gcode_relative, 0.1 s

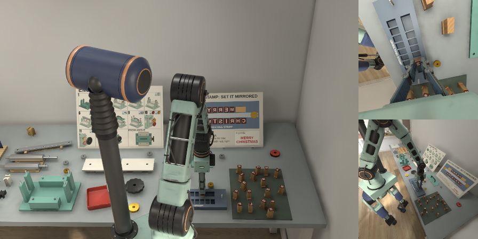R 304 287 857, 0 -1 -100, 52 85 -1, 17. Base. Camera -286 -713 2015, 37 73 -58, 88 -47 -4

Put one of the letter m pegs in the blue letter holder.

G91 G1 X0.0 Y0.0 Z0.0 A0.2 B-0.1 C0.0 S27.0
